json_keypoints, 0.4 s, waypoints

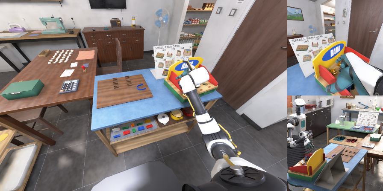R 590 -468 1000, 65 13 -74, 43 -88 22, 57, tips 15 -3 124, 15 96 125, 6 43 74, -10 40 66, -21 39 59. Base. Head -17 41. Camera 117 -30 1375, 66 -22 -72, -30 -95 2
{"arm": {"points": [511.5, -484.0, 1089.3, 573.5, -434.4, 991.3, 606.5, -502.4, 1008.5], "thumb": [14.5, -2.7, 124.4], "index": [15.1, 96.2, 125.5], "middle": [6.0, 43.4, 73.9], "ring": [-9.7, 40.5, 66.0], "little": [-21.2, 39.2, 59.3]}, "base": [0.0, 0.0, 0.000], "head": [-0.302, 0.711]}

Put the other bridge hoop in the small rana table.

{"arm": {"points": [599.4, -364.3, 1113.1, 636.7, -351.1, 993.4, 687.2, -397.4, 1029.0], "thumb": [14.6, -2.7, 124.4], "middle": [6.0, 43.4, 74.1], "ring": [-9.7, 40.2, 65.4], "little": [-20.9, 39.2, 58.9]}, "base": [0.0, -0.1, 0.000]}
